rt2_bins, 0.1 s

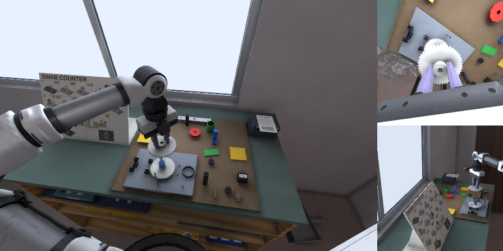R 616 -66 178, 0 -1 -100, 30 -95 1, 29. Base. Head -20 43. Camera 247 -28 596, 68 -25 -69, -34 -94 0

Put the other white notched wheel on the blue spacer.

0 128 129 124 128 128 128 254 128 128 128 128 128
